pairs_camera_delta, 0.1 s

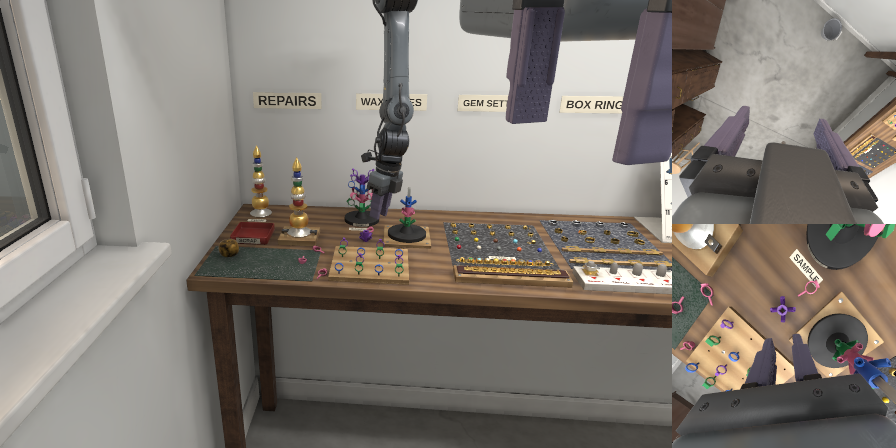R 120 -33 1443, -14 88 46, 66 -26 71, 26. L 148 -64 315, 1 92 39, -25 -38 89, 94. Base. Camera 628, -1 -92 -39

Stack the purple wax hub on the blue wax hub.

R: position x=-26 y=+14 z=+28 rotation rx=-0.1 ry=+7.1 rz=+0.0 | L: position x=+0 y=+0 z=+0 | base forward=+0 left=+0 turn_left=+0.0
